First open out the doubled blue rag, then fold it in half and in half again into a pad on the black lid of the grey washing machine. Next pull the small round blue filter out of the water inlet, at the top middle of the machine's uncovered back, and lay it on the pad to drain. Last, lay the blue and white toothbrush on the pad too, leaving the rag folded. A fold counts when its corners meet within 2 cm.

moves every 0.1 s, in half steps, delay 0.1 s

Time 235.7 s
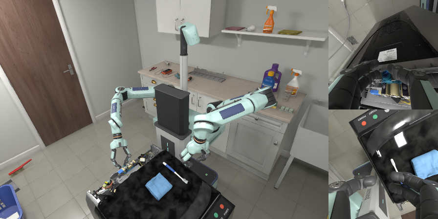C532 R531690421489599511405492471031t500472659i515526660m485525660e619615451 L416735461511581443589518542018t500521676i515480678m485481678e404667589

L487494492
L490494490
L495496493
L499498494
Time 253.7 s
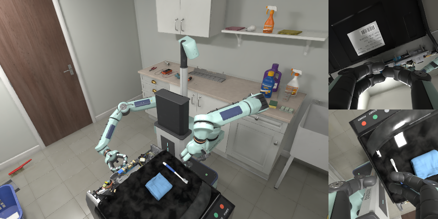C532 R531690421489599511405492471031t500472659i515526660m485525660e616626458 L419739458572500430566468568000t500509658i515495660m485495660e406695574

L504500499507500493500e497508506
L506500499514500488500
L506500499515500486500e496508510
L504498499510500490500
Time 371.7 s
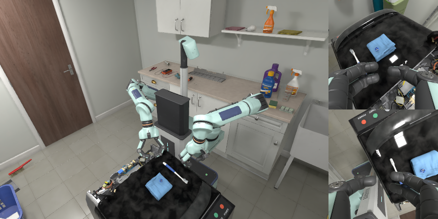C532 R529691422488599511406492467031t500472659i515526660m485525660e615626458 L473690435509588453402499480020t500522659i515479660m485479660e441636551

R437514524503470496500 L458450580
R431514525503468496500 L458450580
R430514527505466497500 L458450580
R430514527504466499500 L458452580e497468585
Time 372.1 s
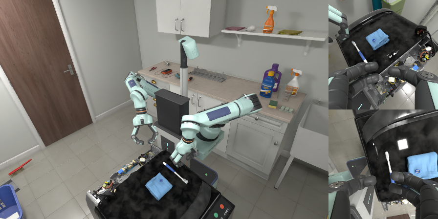C532 R516694427489599511415497447031t500472659i515526660m485525660e606625456 L464679453509588453402499480020t500522659i515479660m485479660e436629569

R435514525502466498500 L460454578
R448510519502472498500 L468460566
R461508516502480498500 L476472547
R479504506 L486486522
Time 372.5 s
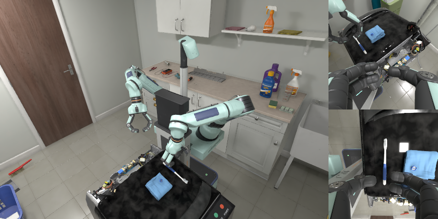C532 R503696432489599511429500430031t500472659i515526660m485525660e596625453 L456670468509588453402499480020t500522659i515479660m485479660e436623586

L495494507
R500500500500500502500
R502500500
hold
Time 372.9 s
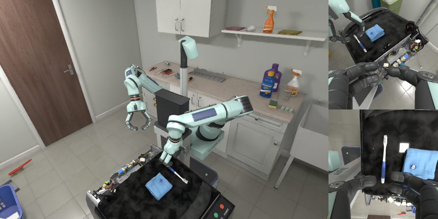C532 R502697432488599511431500428031t500472659i515526660m485525660e594626452 L455669469509588454402499479020t500522659i515479660m485479660e436623588

hold
hold
R500516500t500502500i500498500m500498500
R498534502t500501499i500499500m500498499
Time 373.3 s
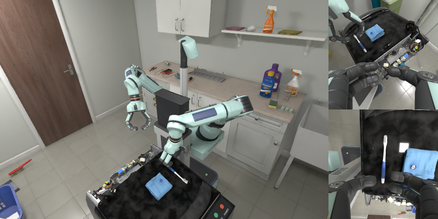C532 R502697432488599511431500428030t500473659i515526660m485525660e594626453 L455669469509588454402499479020t500522659i515479660m485479660e436623588

R497554504t500501500m500499500
R497564504
R499566504t500502499i500498499m500498499
R497558504t500499500i500500501m500499500
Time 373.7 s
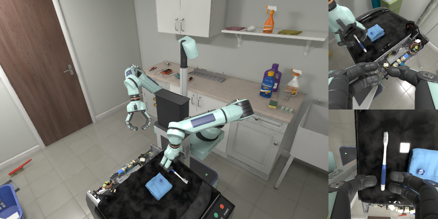C532 R501709433489599511431500428028t500474659i515525660m485524660e594629449 L455669469509588454402499479020t500522659i515479660m485479660e436623588

R497544504t500502500i500499500m500498500
R497532504t500500501m500501501
R498522502i500499500
R498516502m500501500
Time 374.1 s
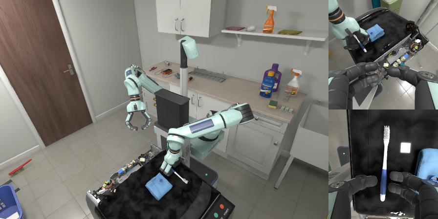C532 R501718433488599511431500428026t500475659i515524660m485523660e594633446 L455669469509588454402499479020t500522659i515479660m485479660e436623588

hold
hold
hold
hold
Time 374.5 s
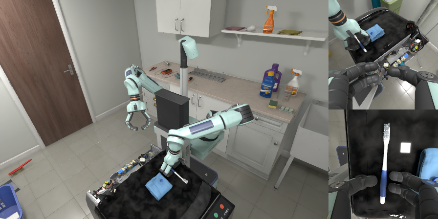C532 R500719434488599511431500428026t500475659i515523660m485523660e594634445 L455669469509588454402499479020t500522659i515479660m485479660e436623588

Rt500504499i500497500m500497500
Rt500505499i500495500m500495500
Rt500505500
Rt500503500i500495500m500495500
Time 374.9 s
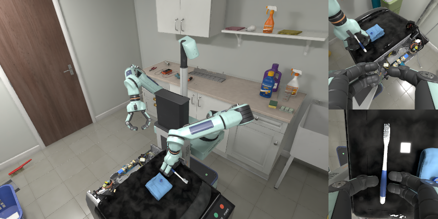C532 R500719434488599511431500428019t500478658i515520660m485520660e594634445 L455669469509588454402499479020t500522659i515479660m485479660e436623588

Rt500503500i500496500m500496500
Rt500503500i500496500m500496500
Rt500503500i500496500m500496500
Rt500504500i500496500m500496500
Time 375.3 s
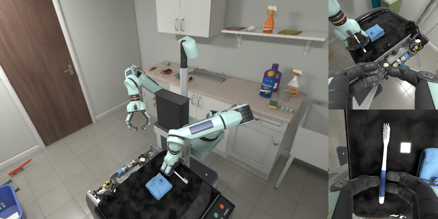C532 R500719434488599511431500428011t500482659i515515660m485515660e594634445 L455669469509588454402499479020t500522659i515479660m485479660e436623588

Rt500499500i500496500m500501500
Rt500500499i500500499m500499500
Rt500502498i500499499m500498499
hold
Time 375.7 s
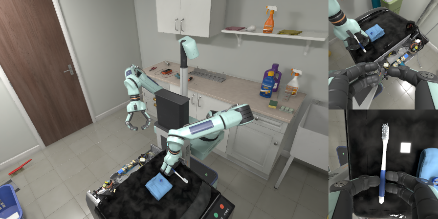C532 R500719434488599511431500428010t500482659i515513660m485515660e594634445 L455669469509588454402499479020t500522659i515479660m485479660e436623588

Rt500503498
Rt500503499m500498499
Ri500498499
hold
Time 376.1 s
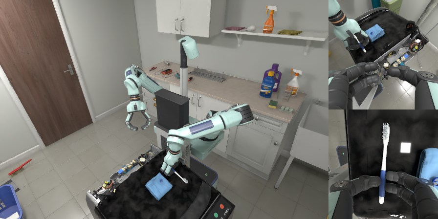C532 R500719434488599511431500428008t500483658i515514659m485514660e594634445 L455669469509588454402499479020t500522659i515479660m485479660e436623588

hold
Rm500497499
hold
hold
